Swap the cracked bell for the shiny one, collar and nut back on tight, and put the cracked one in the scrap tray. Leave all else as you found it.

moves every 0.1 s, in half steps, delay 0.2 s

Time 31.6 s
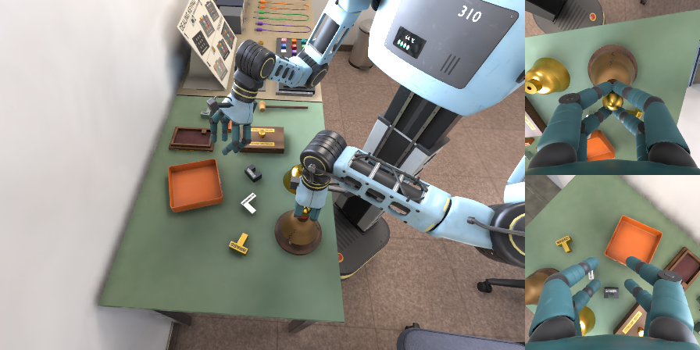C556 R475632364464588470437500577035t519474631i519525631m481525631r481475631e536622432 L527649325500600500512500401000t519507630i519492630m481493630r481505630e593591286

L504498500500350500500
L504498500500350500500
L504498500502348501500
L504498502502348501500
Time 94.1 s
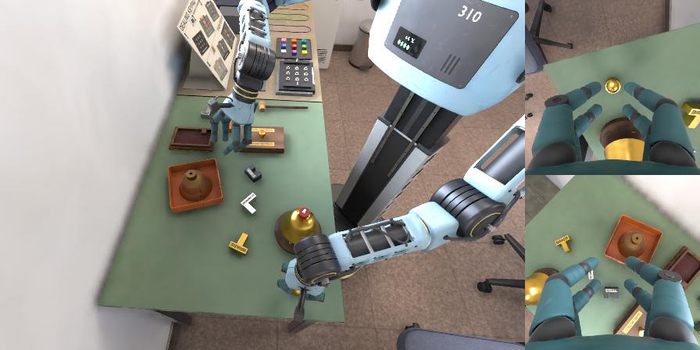C556 R475632364463588470437500578035t519474631i519525631m481525631r481475631e499579457 L523673284500600500405500531025t519521631i519480630m481480630r481520630e596611306

L504546502t500496499i500505498m500506498r500494498
L504528502t500500501i500501500m500501500r500499500
L504514500499498502500t500497500i500506499m500506499r500495499
Lt500501501i500497502m500497502r500504502
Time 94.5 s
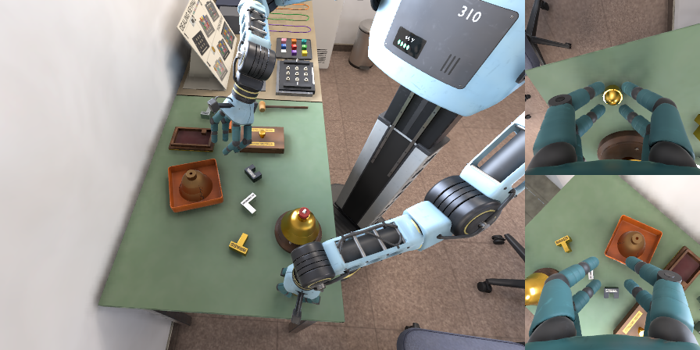C556 R475632364463588470437500578035t519474631i519525631m481525631r481475631e499579457 L523682284501600500405500531019t519519630i519483630m481483630r481516630e594611308

hold
hold
Lt500495500i500504500m500504500r500496500
L502500501t500495500m500505500r500495500
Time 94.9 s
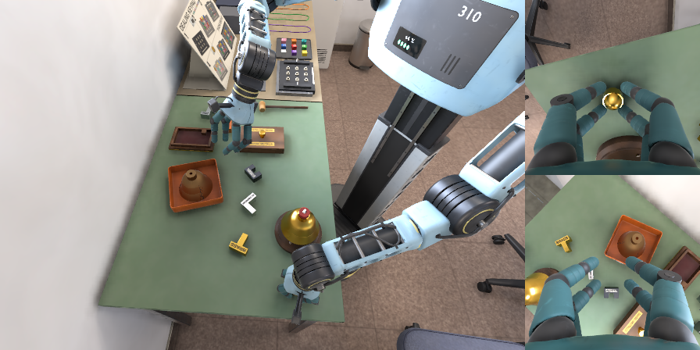C556 R475632364463588470437500578035t519474631i519525631m481525631r481475631e499579457 L523683284500600500405500530021t519519631i519482631m481482631r481518631e594611308

L502500501502502501500t500495500i500506500m500505500r500495500
Lt500495500i500505500m500505500r500495500
Lt500495500i500505500m500505500r500495500
L503498499500500500500t500495500i500505500m500505500r500495500
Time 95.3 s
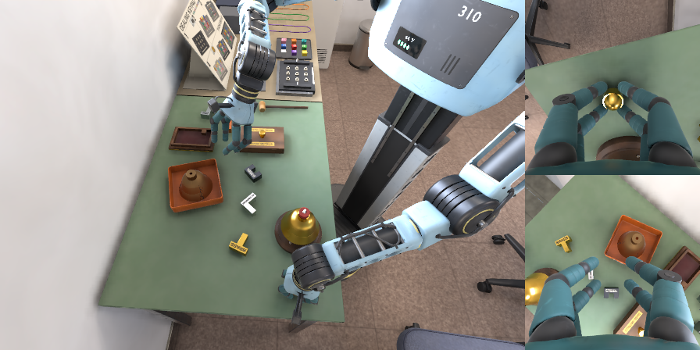C556 R475632364463588470437500578035t519474631i519525631m481525631r481475631e499579457 L523683284500600500405500530010t519513631i519487631m481487631r481513631e594611308

Lt500495500i500505500m500505500r500495500
Lt500495500i500501500m500506500r500500499
Li500501499m500504499r500498499
L502498501t500497498i500506497m500506497r500493497
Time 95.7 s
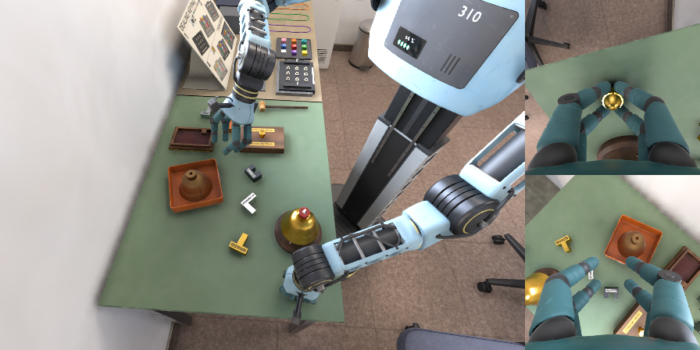C556 R475632364463588470437500578035t519474631i519525631m481525631r481475631e499579457 L523683284500600500405500530002t519509631i519491632m481490632r481510632e594611308

L502482501t499494496i500512495m500510494r500488495
L502462501500502500500t499493495i500515493m500513493r500485493
L504430500500506500500i500513494r500487494
L504404500500510500500t500493497e515498478
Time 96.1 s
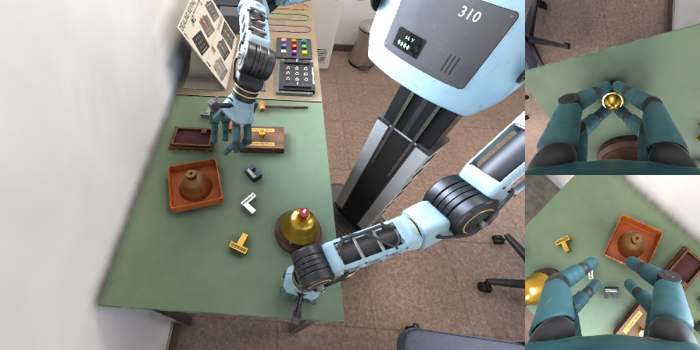C556 R475632364463588470437500578035t519474631i519525631m481525631r481475631e499579457 L523682284500600500405500531000t519507630i519492631m481493631r481508631e594611308

L504382500500514500500
L504370502500516500500
L503362508501520498500
L504362520501522498500
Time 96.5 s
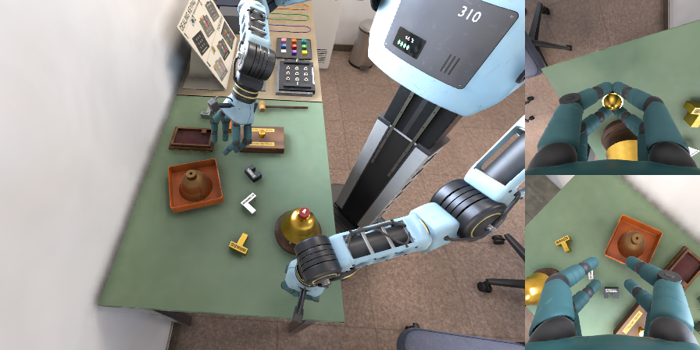C556 R475632364463588470437500578035t519474631i519525631m481525631r481475631e499579457 L523664284499600500407499537000t519506630i519493630m481493630r481508630e598611304

L505372545501526498500
L508390573501528498500e489494499
L511420604501530498500e494496499
L512448624501530498500e500494491
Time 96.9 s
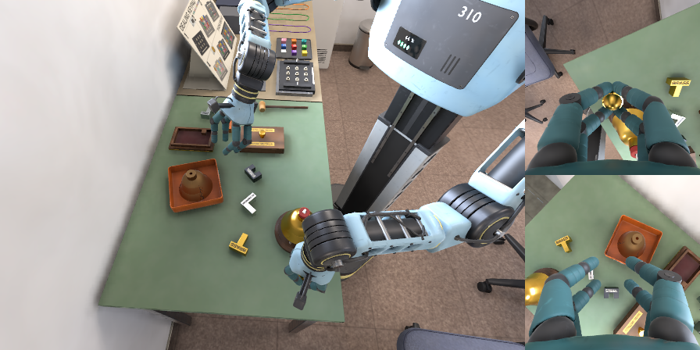C556 R475632364463588470437500578035t519474631i519525631m481525631r481475631e499579457 L523644289499600500413499549000t519506630i519493630m481493630r481508630e597610303

L513472636501528498500e501494489
L517490638503528499500e496496496
L515508628503526499500e496504509
L513524609503522499500e497510521
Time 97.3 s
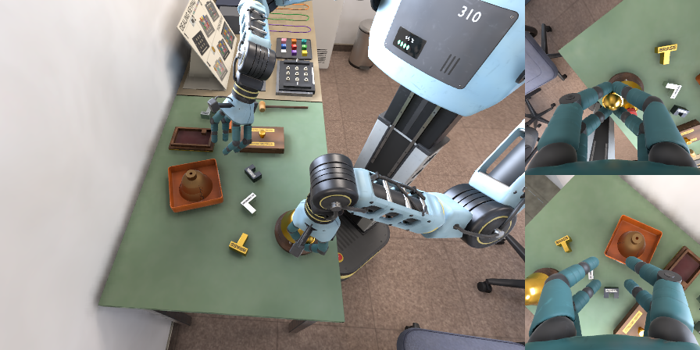C556 R475632364463588470437500578035t519474631i519525631m481525631r481475631e499579457 L525637307499600499420500561000t519506630i519493630m481493630r481508630e597609302

L509536576503514499500
L506540543503508499500
L505530516
hold
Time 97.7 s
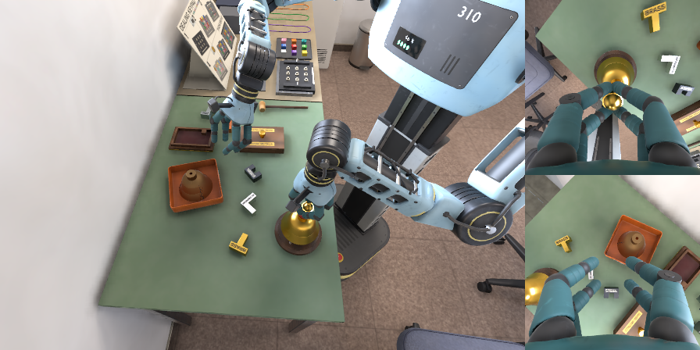C556 R475632364463588470437500578035t519474631i519525631m481525631r481475631e499579457 L527642324500600500428500569000t519506630i519493630m481493630r481508630e597611305

L504506500
hold
hold
hold
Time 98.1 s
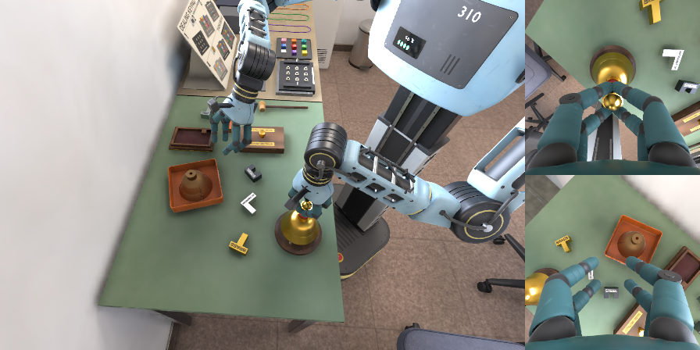C556 R475632364463588470437500578035t519474631i519525631m481525631r481475631e499579457 L527644324500600500428500570000t519506630i519493630m481493630r481508630e598612305

L502500501500494500500
L502502501500488500500
L502504501500480500500
L502506501500474500500
L502506501499474502500
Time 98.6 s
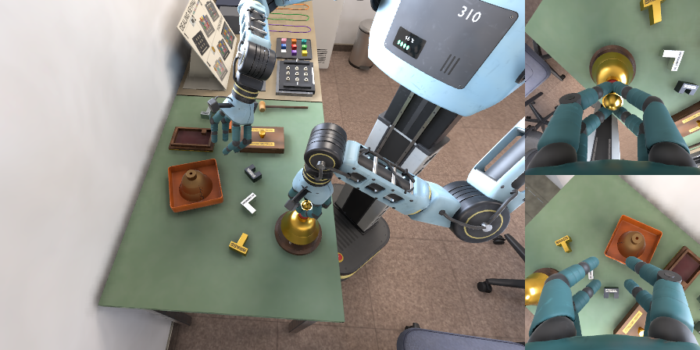C556 R475632364463588470437500578035t519474631i519525631m481525631r481475631e499579457 L527645325500600500426500567000t519506630i519493630m481493630r481508630e598612306

L502506501499476502500
L504508502
L503510499500490500500
L503512499
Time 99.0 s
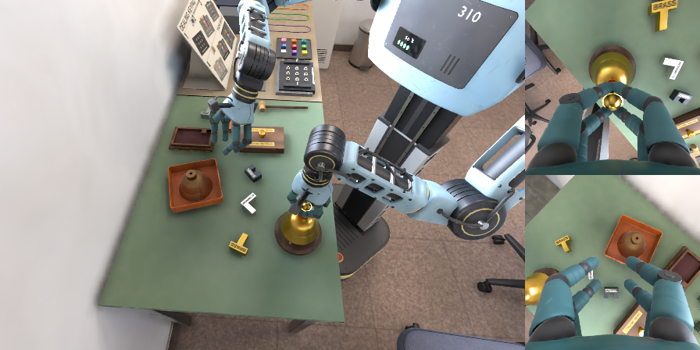C556 R475632364463588470437500578035t519474631i519525631m481525631r481475631e499579457 L527646325500600500417500556000t519506630i519493630m481493630r481508630e598613308

L503512499
hold
L504504500
hold
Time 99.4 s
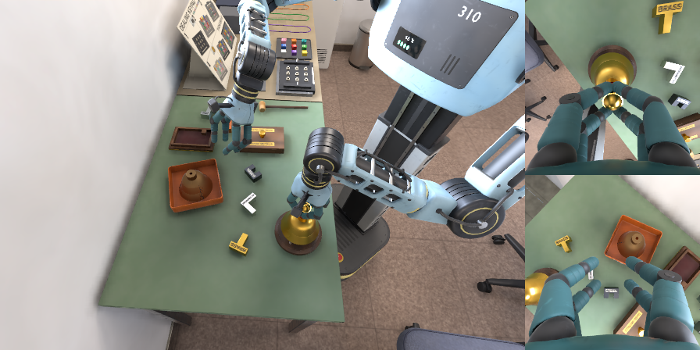C556 R475632364463588470437500578035t519474631i519525631m481525631r481475631e499579457 L527648325500600500416500554000t519506630i519493630m481493630r481508630e599614308

hold
L502500501
L502500501500502500500
L502500501500512500500
L502500501500526500500
L502500501500548500500
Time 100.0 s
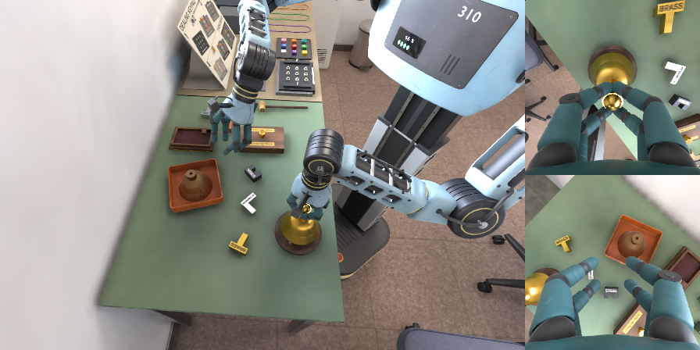C556 R475632364463588470437500578035t519474631i519525631m481525631r481475631e499579457 L527648325500600500416500554000t519506630i519493630m481493630r481508630e599614308

L502500501500570500500e497482470
L502500501500598500500
L502500501500622500500
L502500501500638500500
